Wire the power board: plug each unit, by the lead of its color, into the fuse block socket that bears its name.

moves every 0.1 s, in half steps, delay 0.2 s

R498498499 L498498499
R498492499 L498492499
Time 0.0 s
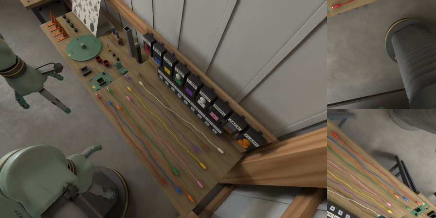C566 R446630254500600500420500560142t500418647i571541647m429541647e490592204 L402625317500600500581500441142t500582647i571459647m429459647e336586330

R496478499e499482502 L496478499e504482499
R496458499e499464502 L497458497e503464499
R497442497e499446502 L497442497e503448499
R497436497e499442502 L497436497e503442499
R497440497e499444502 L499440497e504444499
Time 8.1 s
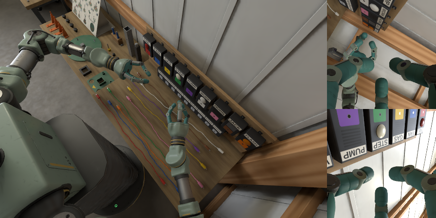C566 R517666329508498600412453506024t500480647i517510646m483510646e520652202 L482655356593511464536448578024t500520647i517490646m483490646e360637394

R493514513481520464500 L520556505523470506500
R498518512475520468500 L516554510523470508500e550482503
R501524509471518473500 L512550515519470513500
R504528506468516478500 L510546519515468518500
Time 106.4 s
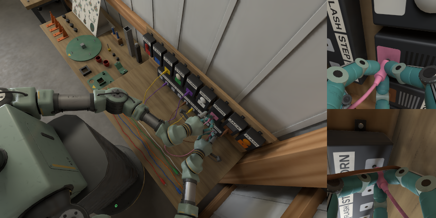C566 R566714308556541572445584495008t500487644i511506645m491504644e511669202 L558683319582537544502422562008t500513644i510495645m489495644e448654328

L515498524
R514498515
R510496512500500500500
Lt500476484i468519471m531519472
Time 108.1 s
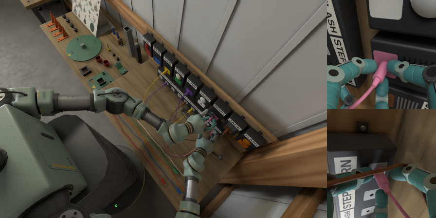C566 R567714309556541572445583495030t500479646i521511646m479512647e512669203 L559683321581537545501422562022t500519645i516491645m484491645e449653328

R497494497t500494502 L492496497t500503502
R485486482i501502501 L476488489i501499500
R470476464i500501501 L455478478t500503501
R455462452497498503500i499501501 L437464463496504505500t500501500
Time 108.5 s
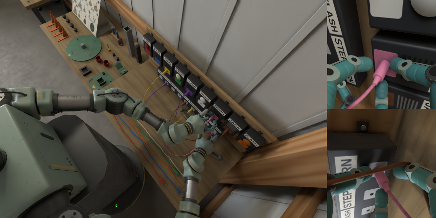C566 R567713309556541572445583495033t500477647i523513647m480512647e512668202 L558683320582537545501422562029t500522647i519489646m480489647e448654328

R444448448495496507500t500503499i497499500 L426456450492508510500e484510533
R433430449490494511500i497498499 L418446443485512518500t500499499e487504531
R425418448486494516500 L411446445479512524500e489504526
R425418448483498517500 L403458468475504527500e484516520
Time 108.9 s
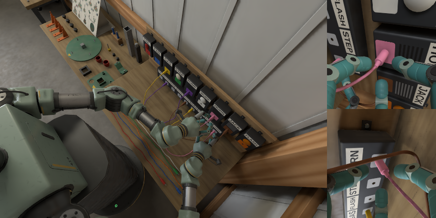C566 R560707301554544572443582493034t500474647i522513648m480512647e512661191 L549678314581541541506424564031t500524647i520488646m480489647e445656334

R429430449483506517500t500501500 L396476501473492529500
R439450451486520516500 L390496535473480527500
R450466455487532512500 L387510560475470527500
R459478455488540510500 L387518572477464528500
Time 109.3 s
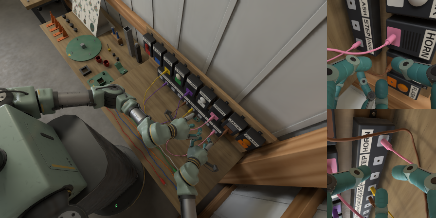C566 R550696293550553568437576487032t500476647i521512647m480512647e514651185 L535672308576556533517434573030t500523646i520488646m480489647e443659337

R464482457487542508500 L390520575478464526500
R470488464489536507500 L407518564482468521500
R478490473492528506500 L425514550485476518500e475550470
R482492479492524504500 L443508535489482513500e489496530
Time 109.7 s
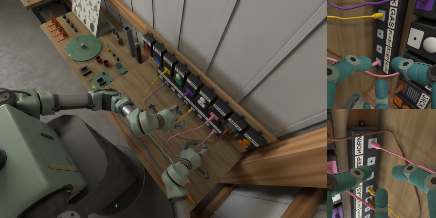C566 R542692284559563551429570496031t500477647i521512647m480512647e515650185 L514676320558573536511449585030t500523646i520488646m480489647e434673335

R483494481494522504500 L449508531489482513500e496448590
R481496481492524504500t500503499i497498499m504498499 L441508540491480514500e494402640
R475500474492532506500t500512495i485491493m515491493 L418516556487472519500e484372658
R467504469489540507500t500504499i496497498m505497498 L398520566485466524500t500499500i498501500m504502499e470358655
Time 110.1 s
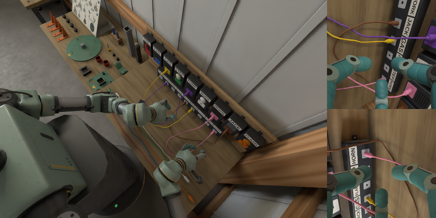C566 R539691280564566539427568504031t500477647i520512647m480512647e515652189 L504678326549579537505456589030t500523646i520488646m480489647e432669345

R462508465487544508500t500512495i485491492m515491492 L388526570484460526500t500489496i486508494m515509493e464356631
R462512465487546508500t500496503i506503504m494504504 L387528568489458526500t500499499i498502499m504502498e458370606
R463516468487546508500i506504504m493504504 L388532564493458525500t500488495i485509492m515509492e458388581
R461520471487546508500e521498571 L391534561498458525500t500503502i505497503m494496503
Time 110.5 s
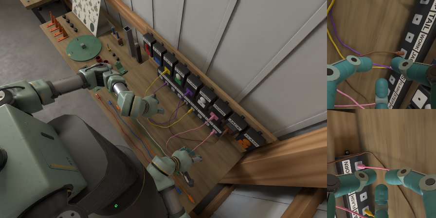C566 R535693274568571521426566516006t500487643i509505641m492504642e516657197 L488682337532587538492462592016t500518644i514492644m488493644e426646369

R462524476487546508500t500497501e538456579 L394538560502456524500t500497500i496502499m503502499
R462526476487546508500e550418586 L396540559506456524500t500506504i508495505m490494505
R463526474487548508500e549404590 L397542557509456522500
R464526470487548508500e539408586 L398542555511456523500
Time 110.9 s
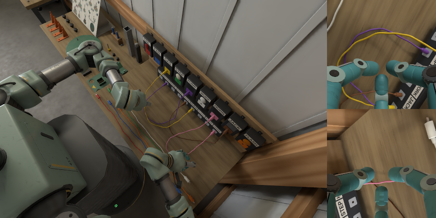C566 R528697269566575498429564530023t500481647i517510647m483510647e521653209 L469689347510590543475461588012t500516645i511493644m489494644e420633378

R470528470487546508500e526428575 L398542553511456523500
R480530474488542509500e513454558 L400544554513458522500
R491536478491538507500e505480540 L403546552513458522500
R500540481491534507500e500494530 L415550548513464522500
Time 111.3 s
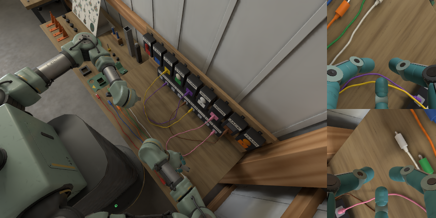C566 R523702264560576475436564543024t500480647i517510647m483510647e526640223 L452696356486587547459451577023t500520647i517490647m483490647e415630381

R507542486491532507500e498504523 L434558542512470519500
R511540487492530506500 L454564534511478517500
R510536489494526506500 L469564527508484513500
R508528490496520505500 L479552518507490509500
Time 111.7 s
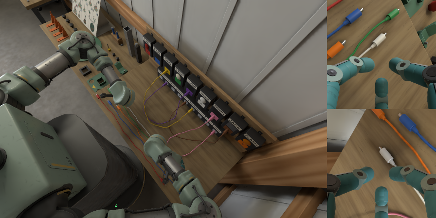C566 R523709260550577460443564552024t500480647i517510647m483510647e526639227 L438705364466580549451441564023t500520647i517490647m483490647e412634383

L488530509
R499504497500504500500
L496500499500500500500
hold
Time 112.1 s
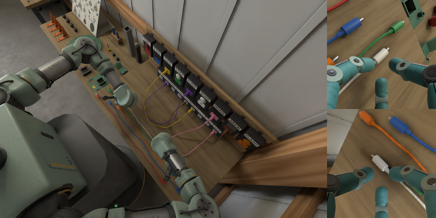C566 R525714259543577453448564556024t500480647i517510647m483510647e525641227 L434713367459577550451436559024t500520647i517490647m483490647e412639382

hold
hold
hold
L500498500
L501498498
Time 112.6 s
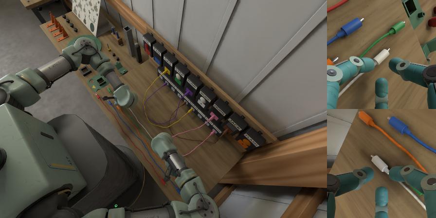C566 R525714259544577453448564556024t500480647i517510647m483510647e525641227 L434713367459577549451436559024t500520647i517490647m483490647e412639382

hold
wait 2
R511510487500502500500 L490514511
R521524478500504500500 L479528522
R526534469500506500500 L475536529
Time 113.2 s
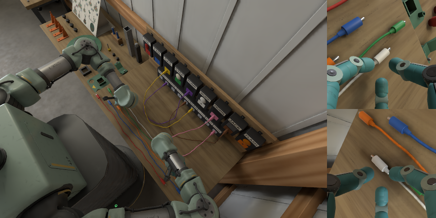C566 R525714259544577453448564556024t500480647i517510647m483510647e525641227 L435713367459577550451436559024t500520647i517490647m483490647e412639382

R523534472 L478534526
R516528478500504500500 L483528519
R511524487 L487524512e478534501
R505514493 L492514506
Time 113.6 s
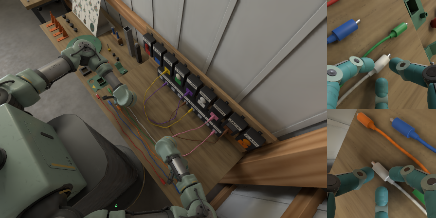C566 R529720254542577452449564558024t500480647i517510647m483510647e524646221 L431719372459577549451436559024t500520647i517490647m483490647e406645383

hold
Rt500505500i497501502m503501502 L494508504t500494499i497499501m503499501
Lt500494500
R499506496t500505500i497502502m503502502 Lm503498502
